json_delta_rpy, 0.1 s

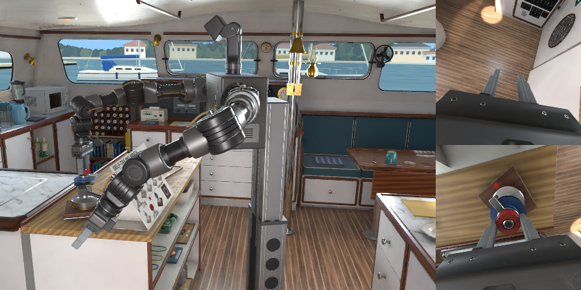R 674 -185 194, 1 0 -100, 30 95 0, 48. L 590 499 192, 63 -11 -77, -17 -99 0, 37. Camera 403 1560 707, -18 -96 -23, -98 18 1

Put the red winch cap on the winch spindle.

{"right": {"position": {"x": 0.1, "y": 0.4, "z": -0.1}, "rotation": {"roll": -0.1, "pitch": 0.4, "yaw": 0.0}, "grip": 0.56}}
